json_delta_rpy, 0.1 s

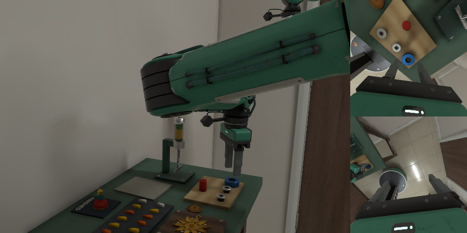R 500 -423 363, 0 0 -100, 0 -100 0, 110. L 509 -79 64, 0 0 -100, 76 -64 0, 53. Base. Camera 85 755 413, 59 -78 -22, -79 -61 2

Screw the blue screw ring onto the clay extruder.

{"left": {"position": {"x": 0.6, "y": 0.4, "z": -7.1}}}
